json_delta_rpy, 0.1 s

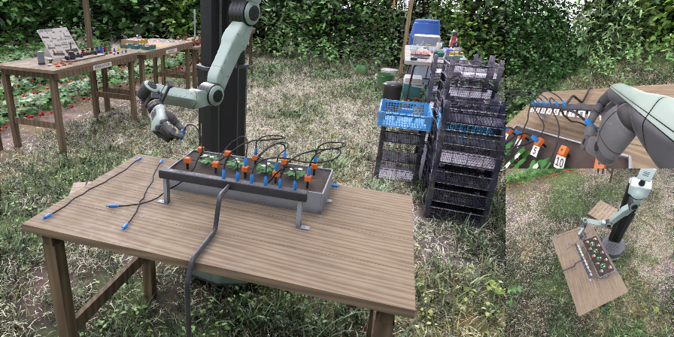R 448 -480 980, 55 58 -60, 69 -72 -7, 0, tips 22 43 127, 25 67 131, 8 54 76, -13 51 68. Base. Camera 1913 -1122 1507, -78 51 -38, 54 84 3

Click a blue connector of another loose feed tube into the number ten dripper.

{"arm": {"position": {"x": 9.5, "y": 13.1, "z": -6.8}, "rotation": {"roll": 1.3, "pitch": -1.5, "yaw": 4.3}}}
